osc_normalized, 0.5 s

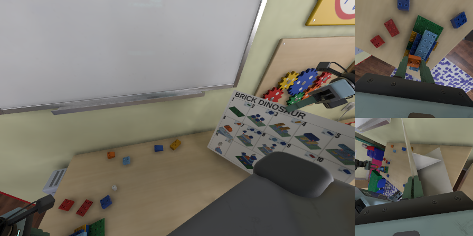R 289 -553 320, 43 59 -68, 32 -81 -49, 3. L 361 266 111, 0 0 -100, -99 -11 0, 30. Base. Camera 177 -40 566, 67 -36 -65, -47 -88 0

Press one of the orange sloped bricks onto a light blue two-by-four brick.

[0.000, 0.000, 0.000, 0.000, 0.000, 0.000, 1.00, -0.096, -0.009, -0.033, 0.003, 0.006, -0.229, 1.00, 0.000, 0.000, 0.000]
